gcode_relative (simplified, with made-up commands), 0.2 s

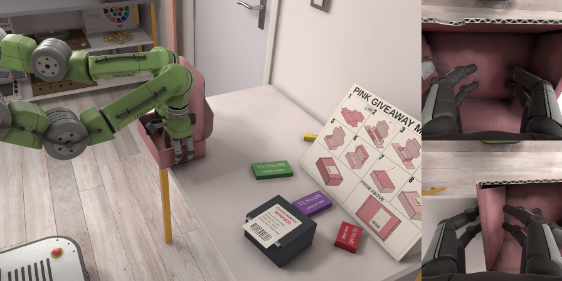R 566 -125 765, 0 4 -100, 1 100 4, 33, tips 19 -22 145, 18 28 146, -18 28 146, -18 -21 145. L 582 2 757, 1 -1 -100, 2 100 -1, 52, tips 18 34 146, 18 -34 146, -18 -34 146, -18 34 146. Base. Camera 254 -938 1434, 37 73 -58, 89 -45 2

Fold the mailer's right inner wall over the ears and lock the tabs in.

T1 G91 G1 X0.0 Y0.0 Z0.0 A0.0 B0.0 C0.0 S20.4
T1 M100 (thumb) 0.0 3.8 -1.3
T1 M100 (index) 0.0 -3.4 -0.8
T1 M100 (middle) 0.0 -3.3 -1.2
T1 M100 (ring) 0.0 4.8 -1.5
T2 G91 G1 X0.0 Y0.0 Z0.0 A0.0 B0.0 C0.0 S65.9
